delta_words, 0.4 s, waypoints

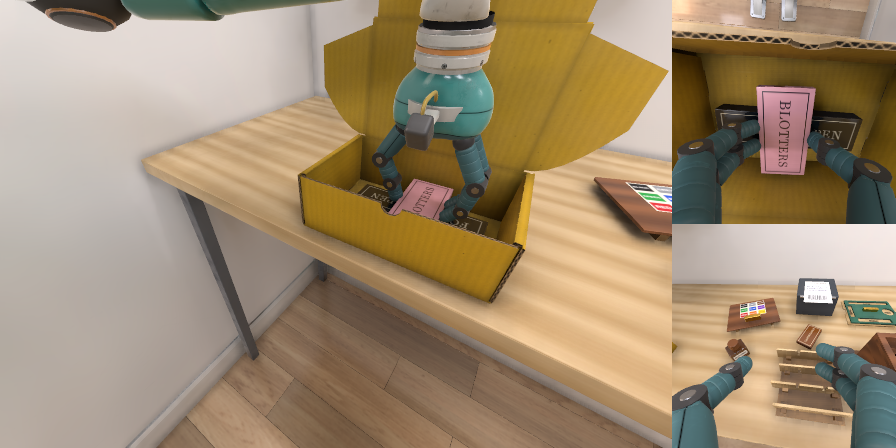R 453 78 19, 34 58 74, 90 1 -43, 69, tips 0 -44 145, 12 43 147, -12 42 146. L 106 189 283, 6 100 7, -85 1 53, 50, tips 0 34 145, 12 -33 146, -12 -33 146. Base. Head 34 39. Camera 1029, 0 63 78, 100 0 0

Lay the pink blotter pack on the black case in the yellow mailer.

R right 0 open 1t500500500i500500500m500500500 L left 1 down 1 tipaway 0 open 8t500505500i500495500m500495500 E500499
